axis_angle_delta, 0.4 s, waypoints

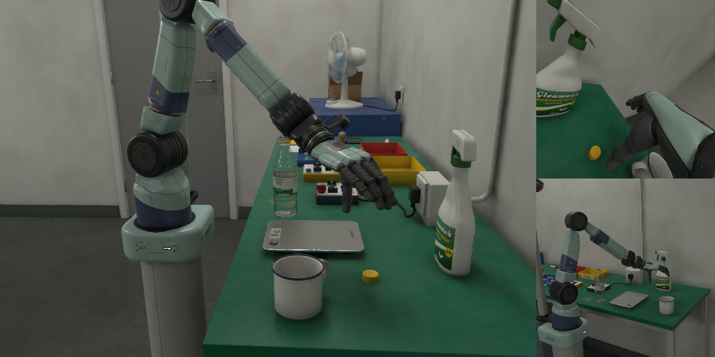R 329 499 150, 25 30 -92, 72 58 39, 96, tips 15 -12 123, 21 106 124, 4 106 125, -13 107 122, -28 105 102. Camera 1115 395 435, -95 -10 -29, -9 100 -3

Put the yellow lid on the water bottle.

position: -0.1 3.0 -2.3; rotation: -0.45 0.13 0.88 24.8; thumb: 0.0 0.0 0.1; index: 0.0 0.1 -0.1; middle: 0.0 0.0 0.0; ring: 0.0 0.0 0.0; little: 0.0 -0.1 0.0
